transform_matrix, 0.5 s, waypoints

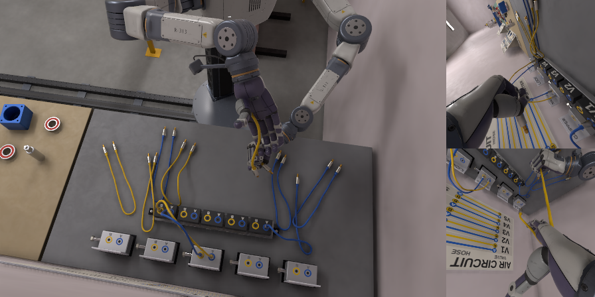R 725 -232 546, 95 -31 -1, 11 37 -92, 96, tips 15 -35 107, 21 129 108, 4 129 109, -12 130 105, -30 123 86. L 687 -181 193, 81 -52 -27, 55 84 2, 0, tips 35 -66 101, 21 -41 63, 6 -40 64, -10 -38 58, -21 -38 55. Base. Camera 962 -377 1184, -36 12 -92, 34 94 -1
right matrix: -0.287 0.111 0.952 0.725 -0.875 0.374 -0.307 -0.232 -0.390 -0.921 -0.010 0.546; gripper: 0.096; thumb: 0.015 -0.035 0.107; index: 0.021 0.129 0.108; middle: 0.004 0.129 0.109; ring: -0.012 0.130 0.105; little: -0.030 0.123 0.086
left matrix: -0.214 0.549 0.808 0.687 0.163 0.836 -0.524 -0.181 -0.963 0.019 -0.269 0.193; gripper: 0.000; thumb: 0.035 -0.066 0.101; index: 0.021 -0.041 0.063; middle: 0.006 -0.040 0.064; ring: -0.010 -0.038 0.058; little: -0.021 -0.038 0.055
base: 0.000 0.000 0.000

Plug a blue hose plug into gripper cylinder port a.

right matrix: -0.291 -0.049 0.955 0.725 -0.940 0.203 -0.276 -0.231 -0.181 -0.978 -0.105 0.552; little: -0.030 0.125 0.084
left matrix: -0.188 0.554 0.811 0.686 0.150 0.832 -0.534 -0.179 -0.971 0.021 -0.239 0.179; thumb: 0.033 -0.062 0.104; index: 0.023 -0.043 0.065; middle: 0.005 -0.041 0.065; little: -0.021 -0.037 0.055
